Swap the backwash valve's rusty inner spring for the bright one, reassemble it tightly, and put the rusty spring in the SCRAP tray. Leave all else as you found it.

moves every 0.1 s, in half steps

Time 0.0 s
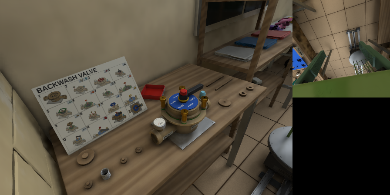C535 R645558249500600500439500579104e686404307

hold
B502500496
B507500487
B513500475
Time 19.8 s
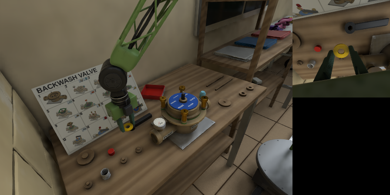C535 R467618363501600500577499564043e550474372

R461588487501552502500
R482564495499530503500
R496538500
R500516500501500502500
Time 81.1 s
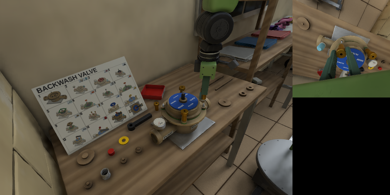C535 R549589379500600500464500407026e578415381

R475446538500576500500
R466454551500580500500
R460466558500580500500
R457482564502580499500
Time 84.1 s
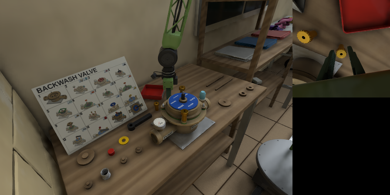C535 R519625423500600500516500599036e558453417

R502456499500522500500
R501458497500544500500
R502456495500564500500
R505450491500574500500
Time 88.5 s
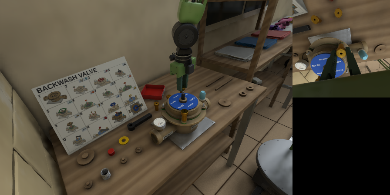C535 R532599401500600500571500570026e570427399

R500502500500418500500
R498502501500418500500
R498502501500418500500
R500502500500420500500
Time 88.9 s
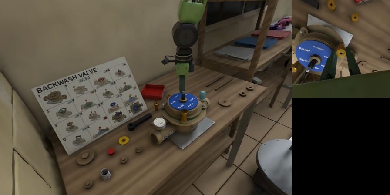C535 R532599401500600500517500599026e570427399

R500502500500420500500
R500502500500418500500
R500502500500418500500
R500502500500418500500
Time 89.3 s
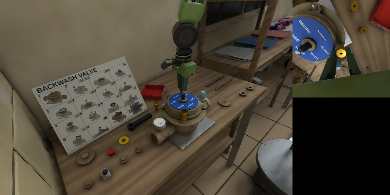C535 R532599402500600500457500590026e570427399

R500502500500418500500
R500502500500418500500
R500502500500418500500
R500502500500418500500
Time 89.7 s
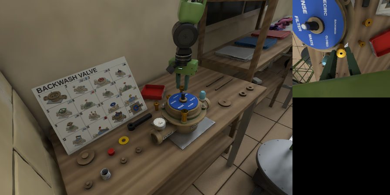C535 R532599402500600500412500548026e570427400

R500502500500418500500
R500502500500418500500
R500502500500418500500
R500502500500418500500
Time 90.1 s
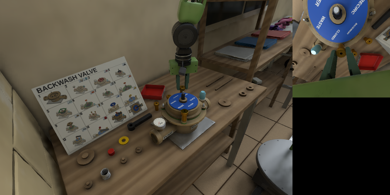C535 R532599402500600500401500488026e570427400

R500502500500418500500
R500502500500418500500
R500502500500420500500
R500502500500420500500
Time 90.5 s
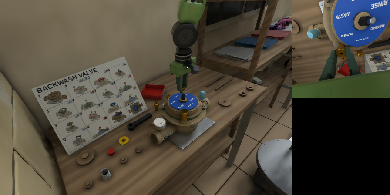C535 R532599402500600500426500433026e570427400

R500502500500418500500
R500502500500418500500
R500502500500428500500
R500502500500458500500
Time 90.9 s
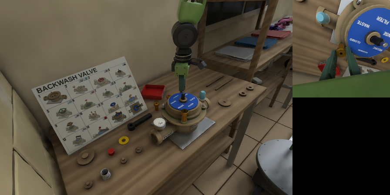C535 R532599402500600500472500404026e570427399

hold
hold
R500502500500536500510
R500502500500570500508
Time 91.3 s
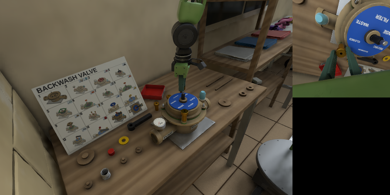C535 R532599401500600500458500409032e570427399

R500502500500582500500
R500500500500584500500
R500500500500582500500
R500500500500582500500
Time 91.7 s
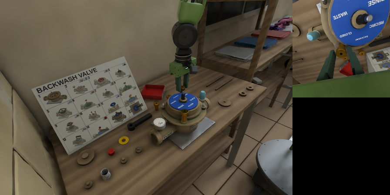C535 R532599401500600500413500451034e570427399

R500500500500582500500
R500500500500582500500
R500500500500582500500
R500500500500582500500
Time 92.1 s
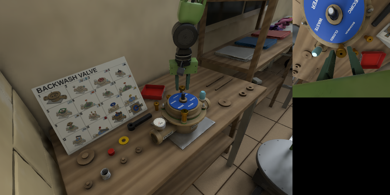C535 R532599401500600500401500512034e570427400

R500500500500580500500
R500500500500580500500
R500500500500582500500
R500500500500582500500
